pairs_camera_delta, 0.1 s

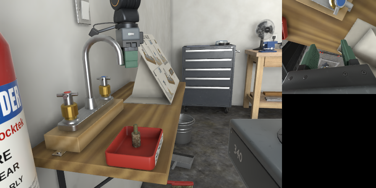R -40 -100 642, 4 96 27, -30 -25 92, 54. Base. Camera 240, -4 -96 -26

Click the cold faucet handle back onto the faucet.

position x=+41 y=-12 z=-9 rotation rx=+0.0 ry=+6.1 rz=+1.4 | base forward=+0 left=+0 turn_left=+0.0
